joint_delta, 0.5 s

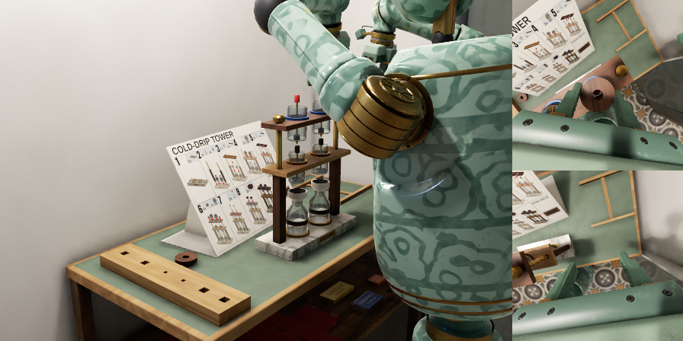R joints 130 76 -96 105 145 -129 76, 443 -424 378, 18 0 -98, -1 -100 0, 71. L joints 132 -9 -93 72 138 -89 63, 451 -172 417, 25 -26 -93, -71 -70 1, 52. Torso joints 301. Base. Camera -297 960 564, 63 -73 -27, -76 -65 -2

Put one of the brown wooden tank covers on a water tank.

L481503489524469527507490 B500500500
